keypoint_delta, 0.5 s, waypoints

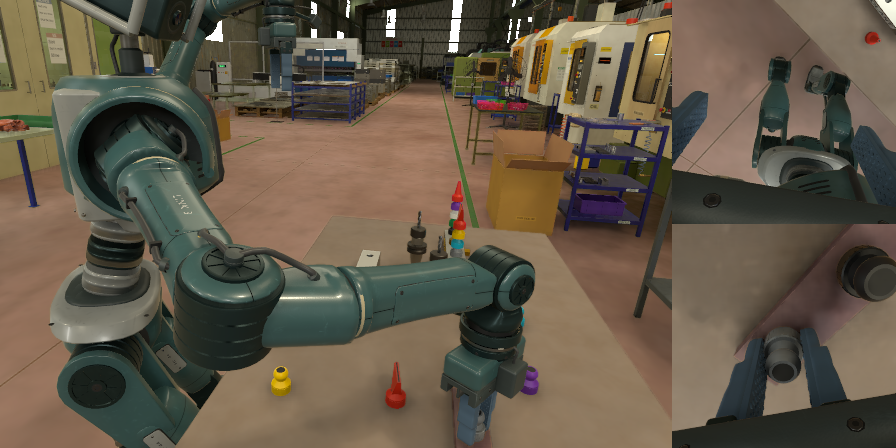R 186 429 447, -1 100 -1, 73 1 68, 26. L -122 40 1033, 0 100 0, 31 0 -95, 110. Base. Camera 457, 1 34 94, 100 -2 0

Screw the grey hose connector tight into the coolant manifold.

R497466509521501517480500484 L500500500
